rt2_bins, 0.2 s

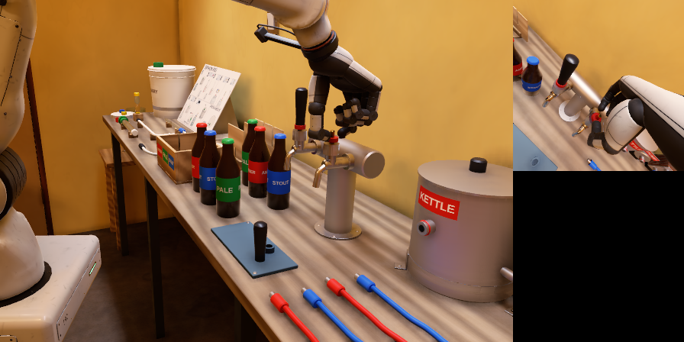R 666 177 239, 0 -1 -100, 81 58 -1, 14, tips 25 41 155, 25 92 157, 9 61 105, -14 57 94, -31 56 84. Base. Camera 449 -704 467, 7 95 -31, 100 -6 1

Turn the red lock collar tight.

0 127 129 128 128 127 176 230 128 128 128 128 128 128 128 128 128 128 128 128 128 128 128 128 128 128
